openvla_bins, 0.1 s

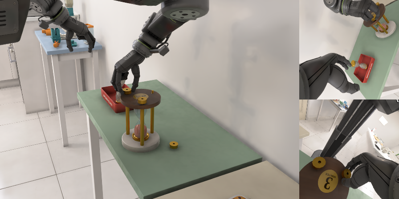R -68 -30 907, -1 91 42, -94 14 -32, 23, tips 12 21 105, 20 57 106, 6 57 105, -8 34 56, -18 33 50. L -241 -178 1054, -4 73 69, -100 3 -9, 50, tips 13 -7 105, 20 -71 106, 5 -70 105, -8 -34 56, -18 -32 50. Base. Camera 533, 1 -91 -42

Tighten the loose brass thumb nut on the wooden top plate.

128 128 128 128 129 128 34 128 134 127 128 125 127 127 125 127 128 128 127 128 128 127 128 128 128 128 128 128 160 128 128 128 128 128 128 128 128 128 128 128 128 128 128 128 128 128 128
